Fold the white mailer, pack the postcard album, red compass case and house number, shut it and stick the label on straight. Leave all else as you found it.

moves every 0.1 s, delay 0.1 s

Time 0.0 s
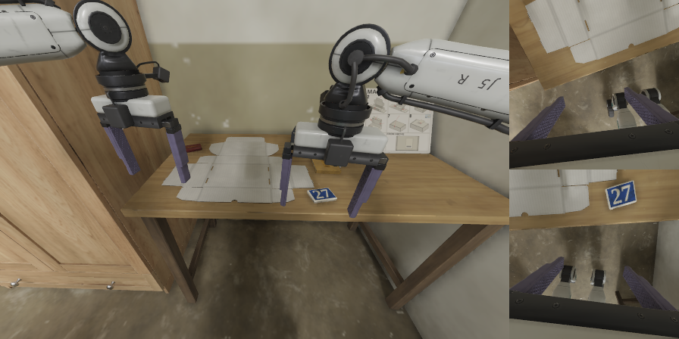C534 R533567314500600500597500477128e593514272 L443558332500600500597500477128e388503282 E513534

hold
R500498500 L500498500
R500494500e500494500 L500494500e500494500
R500489500e500488500 L500489500e500488500
R500484500e500483500 L500484500e500483500
R500479500e500480500 L500479500e500480500
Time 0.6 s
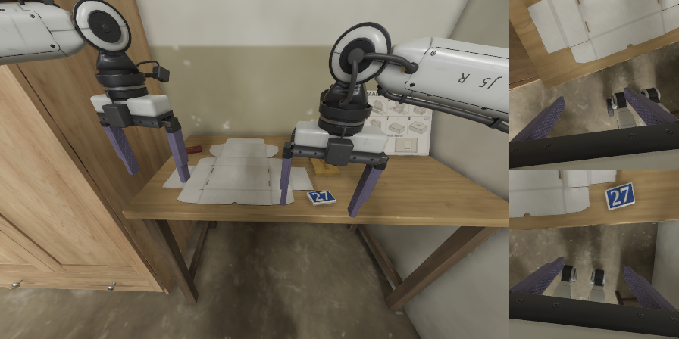C534 R533567314500600500597500477128e593515272 L443558332500600500597500477128e389503282 E513534

R500474500e499477500 L500474500e501477500
R500475500e499477500 L500475500e501478500
R500479500e500479500 L500479500e500480500
R500480500e500480500 L500480500e500480500
R500480500e500480500 L500480500e500480500
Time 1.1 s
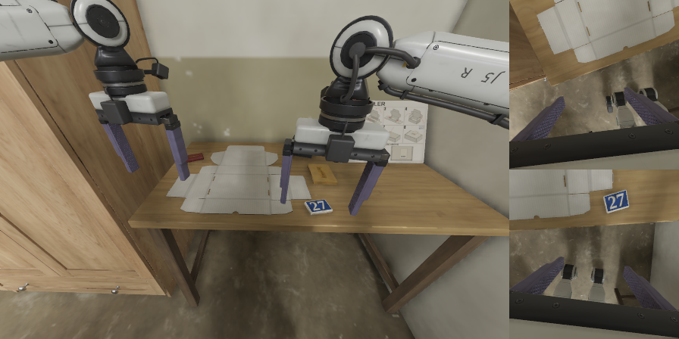C534 R533565314500600500597500478128e593514272 L443557332500600500597500477128e389503282 E513534

R500479500e500480500 L500479500e500479500
R500479500e500479500 L500479500e500479500
R500480500e500479500 L500480500e500479500
R500480500e500479500 L500480500e500480500
R500479500e500480500 L500479500e500480500
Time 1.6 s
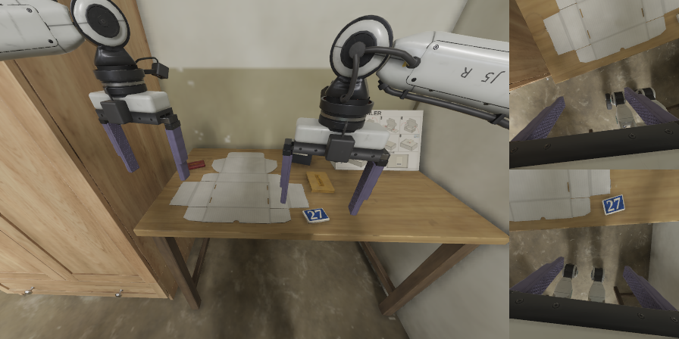C534 R533565314500600500597500477128e593514272 L443557332500600500597500477128e389503282 E513534

R500481500e500481500 L500481500e500480500
R500482500e500481500 L500482500e500480500
R500480500e500480500 L500480500e500480500
R500479500e500479500 L500479500e500480500
R500480500e500480500 L500480500e500480500
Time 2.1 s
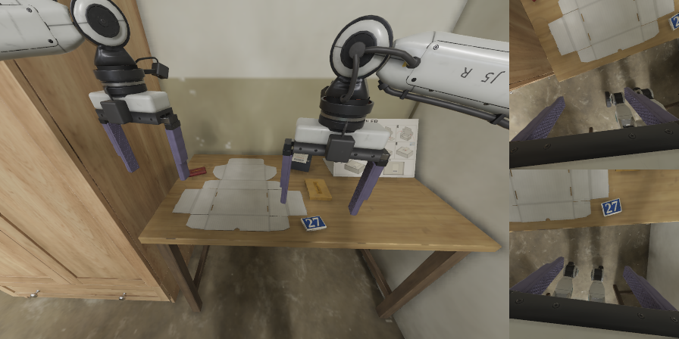C534 R533565314500600500597500477128e593514272 L443556332500600500597500477128e389503282 E513534

R500481500e500481500 L500481500e500481500
R500481500e500481500 L500481500e500481500
R500484500e501482500 L500484500e499482500
R500489500e502485500 L500489500e498484500
hold
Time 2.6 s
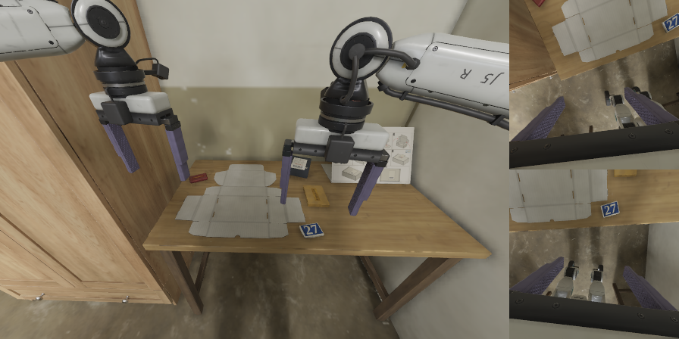C534 R533566314500600500597500478128e593514272 L443557332500600500597500477128e389503282 E513534

R500499500
hold
hold
hold
hold
B505500493
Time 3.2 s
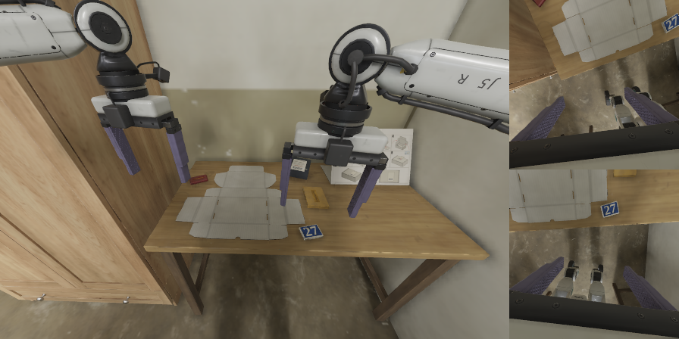C534 R533567314500600500597500477128e593514272 L443558332500600500597500477128e388503282 E513534

B516500480
R502501501 B530499463
L503501503 B541498449
B549497439
B553497433
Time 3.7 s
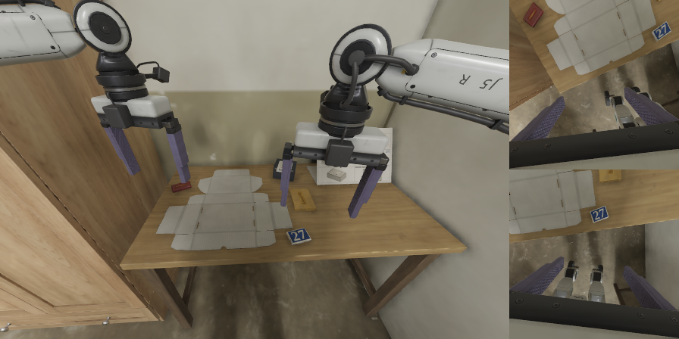C534 R533567314501600500597500477128e594514272 L443558332500600500597500477128e389503282 E513534

B553497433
R501500500 B549497437
B542497446
L500499499 B532498458
B520499474
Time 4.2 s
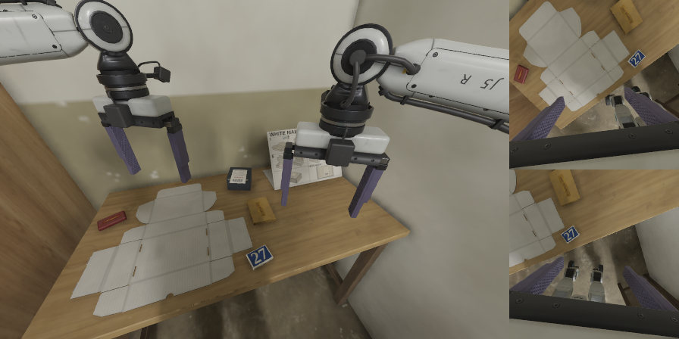C534 R533567314500600500597500477128e593514272 L444558332500600500597500477128e389502281 E513534

R498498498 L498499498 B508500491
R497498499 L497499497 B502500507
B502501520
R499500500 B506501533
L499501502 B510500544
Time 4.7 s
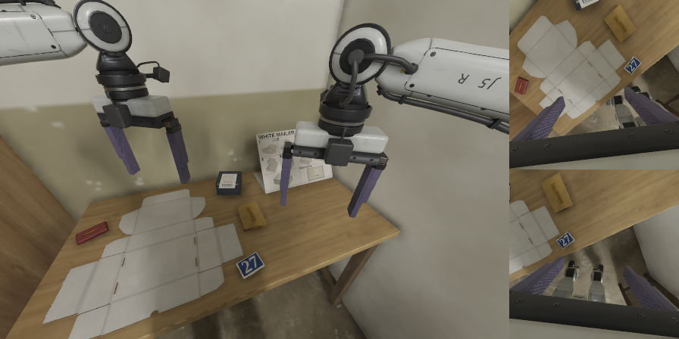C533 R533567314500600500597500478128e593514273 L443558332500600500597500477128e388503282 E513534

R499501501 B513500554
B515501563
L499500499 B516501569
R499500501 B516501573
B516501575
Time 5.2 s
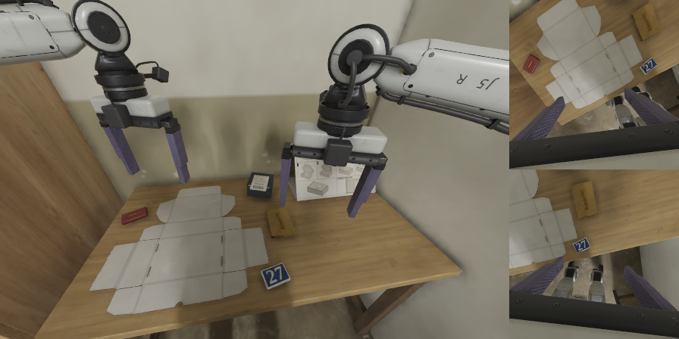C534 R532567314500600500597500477128e593514273 L443558332500600500597500477128e388503281 E513534

B516501575
B516501572
B515501567
B513501559
B511501550
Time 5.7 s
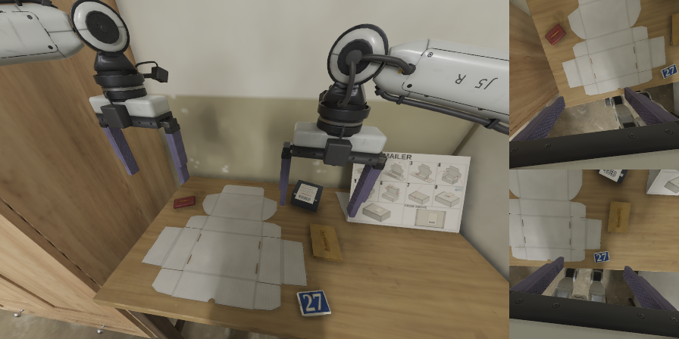C534 R532567314500600500597500477128e593514272 L443558332500600500597500477128e388503281 E513534

B508500540
L501499500 B505500528
R501500499 B503500514
R502499499 L502500500
hold
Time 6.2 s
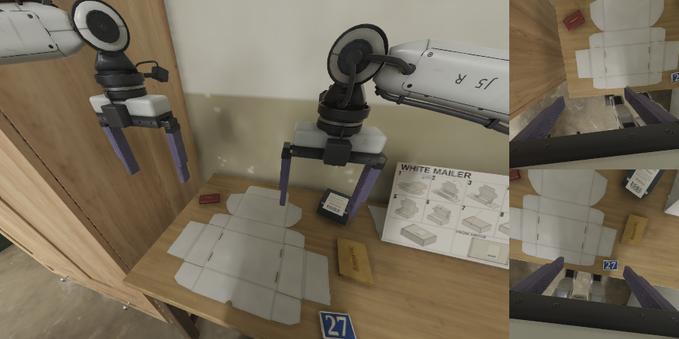C534 R532567314500600500597499478128e593514273 L443558332500600500597500477128e388503282 E513534

hold
hold
hold
hold
hold
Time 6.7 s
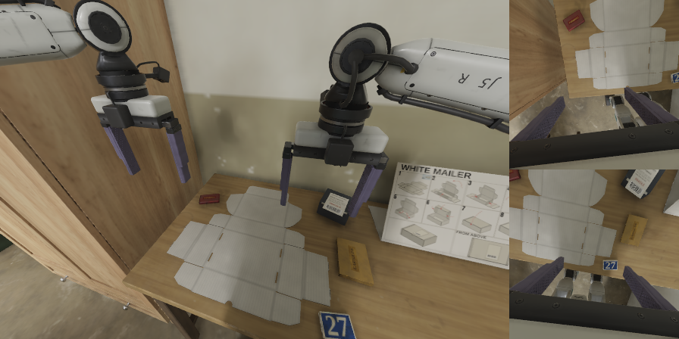C534 R533567314500600500597500478128e593514272 L443558332500600500597500477128e388503282 E513534

E494508
E478531
E460557
E450572
E455565
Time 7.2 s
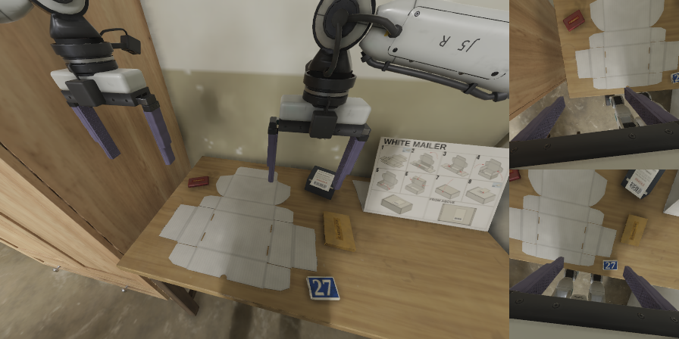C542 R524564319500600500599500488128e588511283 L433555327500600500599500487128e383499272 E507542

hold
hold
hold
hold
hold
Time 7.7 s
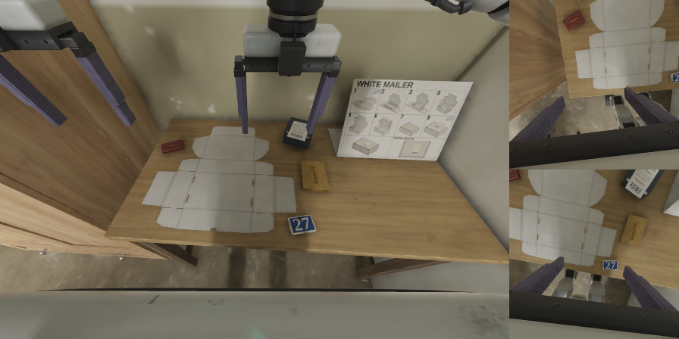C553 R512560324500600500600500500128e580507297 L421552320500600500600500500128e379496259 E500553

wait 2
R494521510507500504460 L506512495500508500460
R487542521515501508460 L513525489500516500460
R484551525517501509460 L516530487500520500460
R481547525516501508500 L515528487500520500500
R473541523513501505465 L514528487500519500500
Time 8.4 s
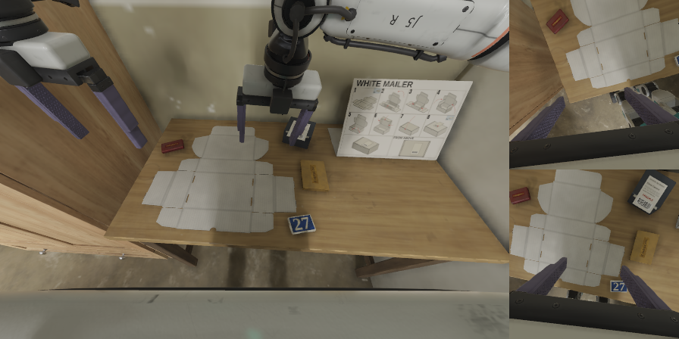C553 R507577332490598519600510500105e585514297 L426562316500600500597500476117e377499259 E500553

R465536521507501501500 L515529487500519499460e498506502
R463538515498502497500 L515529487500519499460
R466542507490502495500 L514529487500519500460
R472547501485501495500 L515529487500520500460
R478551498483501496500 L515528488500519499460
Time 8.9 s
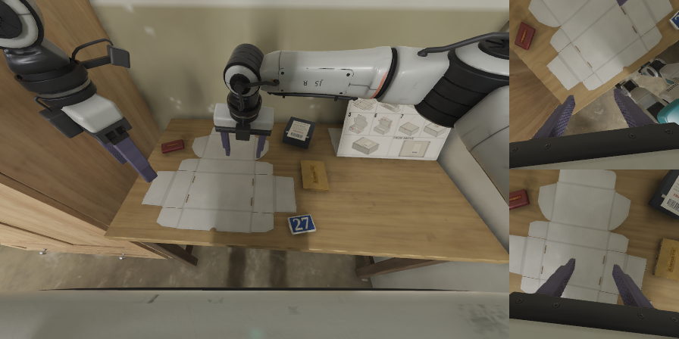C553 R489599340494598518600507498080e567525303 L434578309499600500582501443073e376503261 E500553

R482551496483502497500 L514527488500518499460
R484548496484502497500 L513526488500517500460
R489532496489501498500 L514526488500518500460e506502511
R495513498 L515527488500519500473
L515528487500519500500
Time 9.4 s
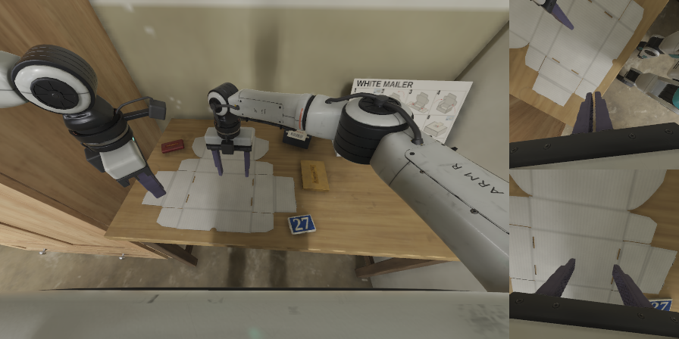C553 R482621338500600491600500494080e543542302 L442593302499600500558501418006e378507266 E500553

R500500500 L515528487500519499500e505516515
L514529487499519499500e505518516
L515529488500519499500
L515528487500519500500
L515528487500519500500
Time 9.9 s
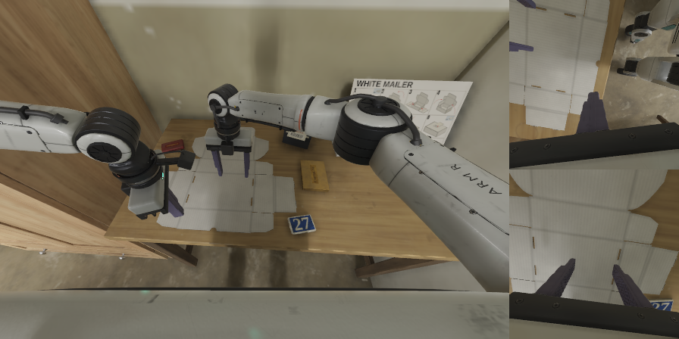C553 R481621338499600492600500494080e543542302 L450608295500600500525500403000e382513275 E500553

L515529487500519500500
L515528487500519499500
L510520491500514499500
hold
hold
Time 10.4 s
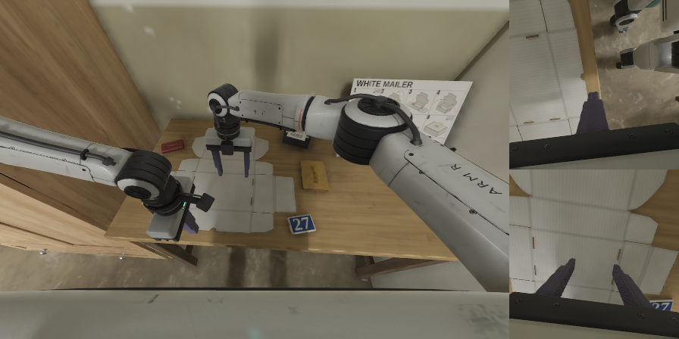C553 R481621338499600492600500494080e543542302 L457622289500600499494499400000e390520285 E500553

hold
R501522500 L501520502e501520504
R501543500 L501538503e504533508
R501543498 L500539502
R502530498 L500528501501500500500e503523504
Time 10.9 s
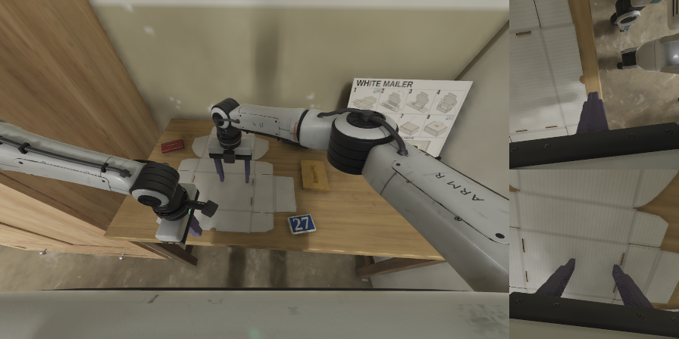C553 R482633338499600491600500494080e541547300 L457631290500600499494499400000e391527287 E500553

R502522497e499507497 L501518500e500520500
R501519497e496509498 L500512501e498515500
R502519497e499512498 Le498508499
hold
L500502502
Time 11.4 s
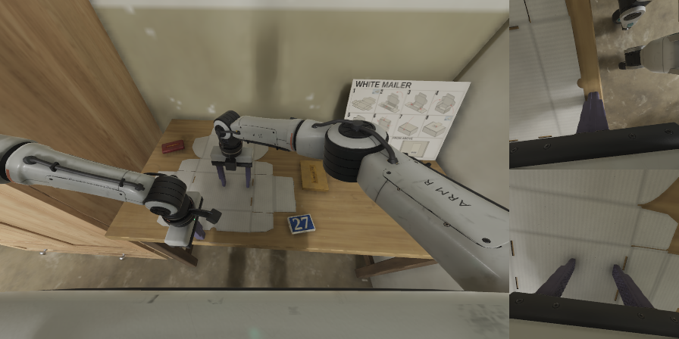C552 R482638339500600493600500494080e540551301 L457639291500600500494500400000e391536289 E500553

hold
L500502503
L500502507
L500502511
L500502515
L499502513
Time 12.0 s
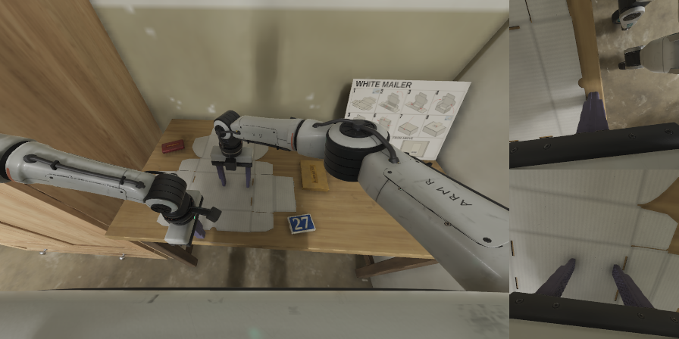C552 R482638339500600494600500494080e540551301 L457639292500600500494500400000e391536289 E500553

L499502511
L499501510
L499494511
L499486511
R502519496497499500500 L501479513
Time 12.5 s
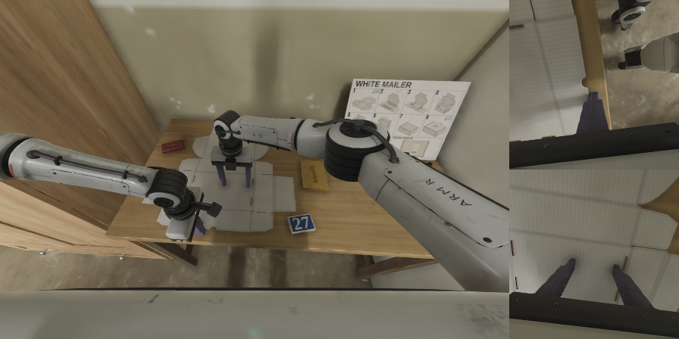C552 R482638339499600494600500494080e541551301 L457638294500600498494498400000e391535289 E500553

L502477514
L502477517
L502479520
L501485527506500496500
L499493533509499493500e485494487
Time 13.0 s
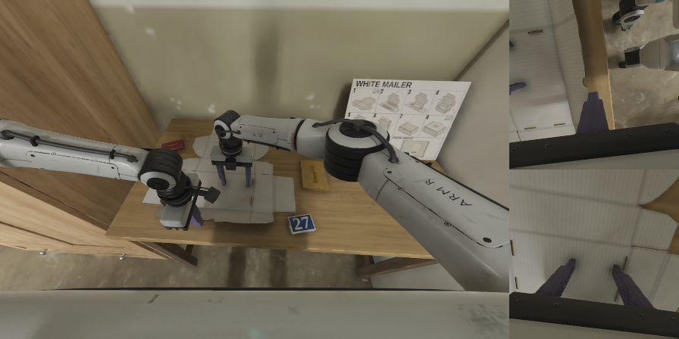C552 R482638339500600494600500493080e540551301 L457627298499600499494499400000e390529288 E500553

L496498537511499491500
L492503537511498491500
L491507532510498490500
L490507531510498490500
L488512530510498492500
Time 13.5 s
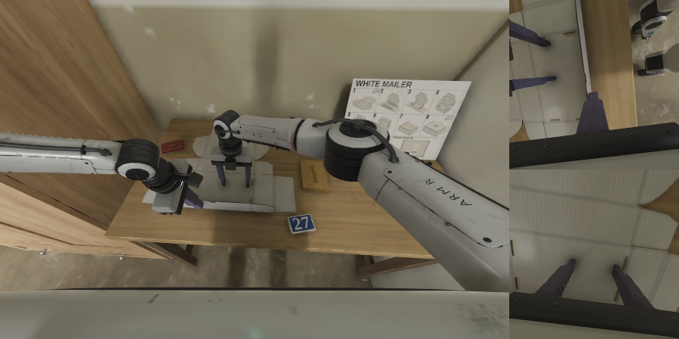C552 R482638339500600494600500494080e540551301 L455625312516598514497515401000e380530278 E500553

L488515528509498494500
L491512518505498496500
L493506507502498499500
L484499490498495501500
L470495475494492503500
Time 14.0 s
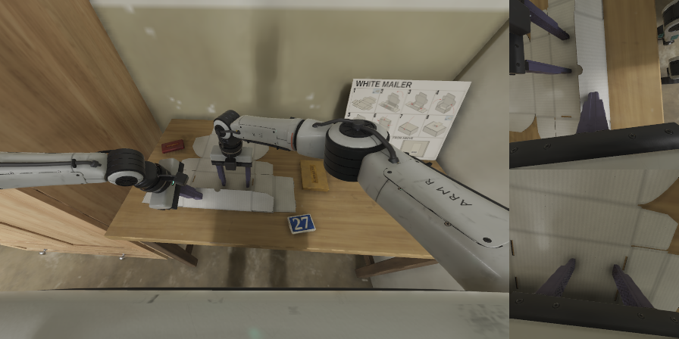C552 R482638339500600494600500493080e540551301 L452629321526593526501526404000e375534272 E500553

L464495469493490502500
L462498471493489502500
L460506478492487502500
L459513487493486502500
L469517503494485503500
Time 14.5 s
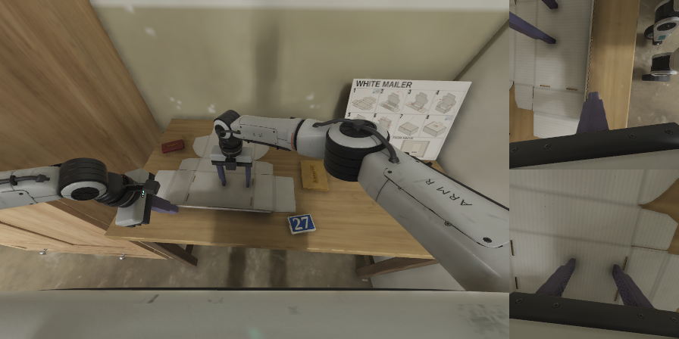C552 R482638339500600494600500493080e540551301 L433628307518596519519516403000e366534253 E500553

L483517518494484502500
L493509528493484499500
L498501532493485496500
L504499534492485495500
L512499533491485495500
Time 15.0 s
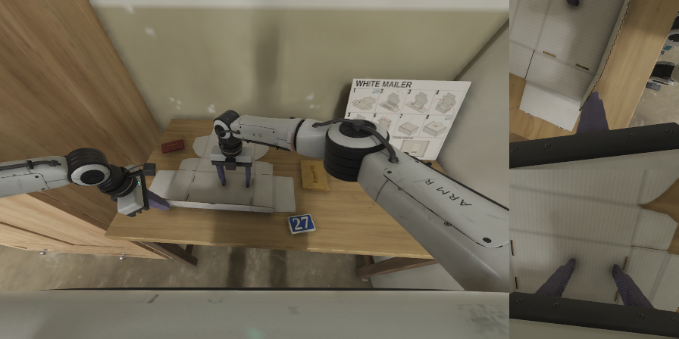C552 R482638339500600494600500493080e540551301 L425633315514598512546505411000e368534259 E500553

L519499529490485495500
L525498520490485495500
L530498510491485495500
L533498503492486495500
L530499495493486496500e510499513
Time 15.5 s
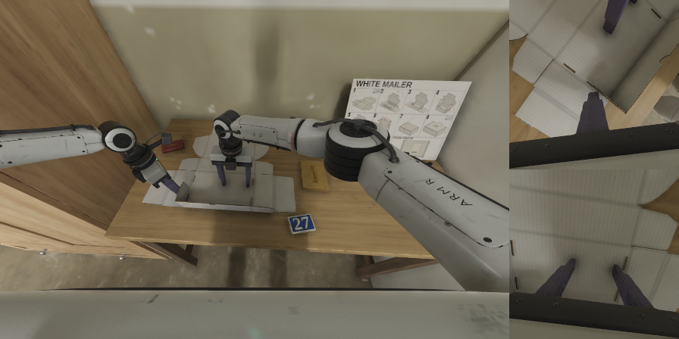C552 R482638339500600494600500493080e540551301 L436631326522598499568484428000e377535274 E500553

L526500488493485496500
L522502480494485497500
L517504477495486498500
L510504485497491498500
hold
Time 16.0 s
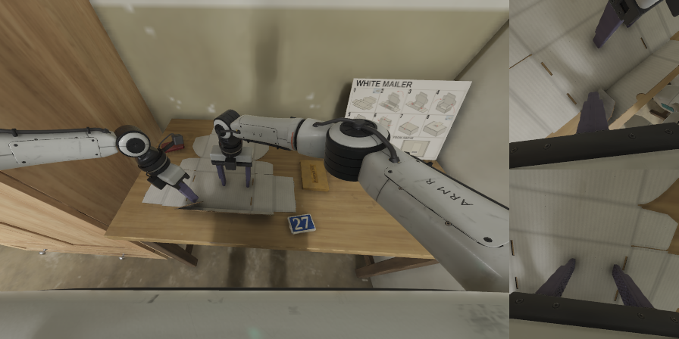C552 R482638339500600494600500493080e540551301 L449631318528596495583473452000e379535277 E500553

L500502500
hold
hold
L499501502
hold
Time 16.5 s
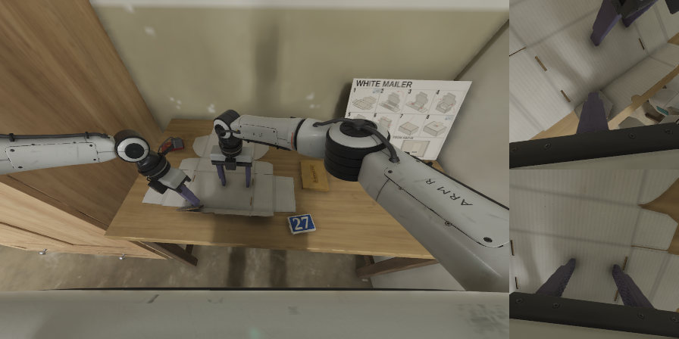C552 R482638339500600494600500493080e540551301 L450631316529596495584472454000e378535276 E500553

hold
hold
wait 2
L499503503
L499504503
hold
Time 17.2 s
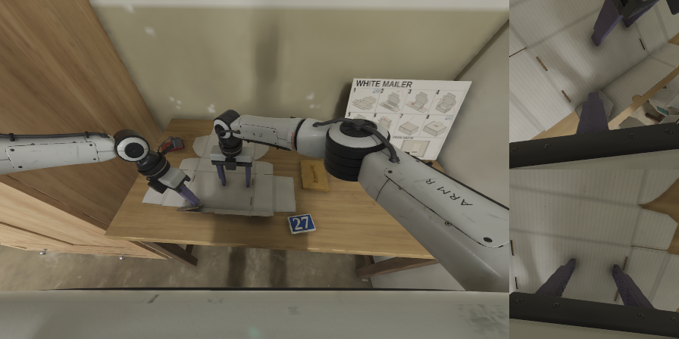C552 R482638339500600494600500493080e540551301 L450631316529596495584472454000e378535276 E500553

hold
L497498527502493501500
L492494551504487503500
L485494558503486504500e513494515
L477496554503486505500e512494513
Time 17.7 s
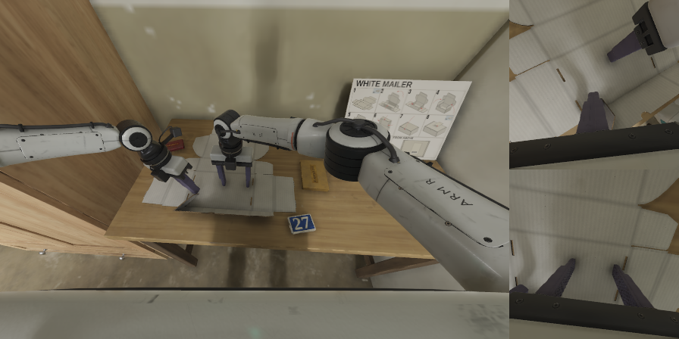C552 R482638339500600494600500493080e540551301 L447630330527596502590476464000e380535279 E500553

L465499547503487508500e510494511
L456501541502487510500
L454503539501488510500
L455508539500489510500
L462517539500492509500
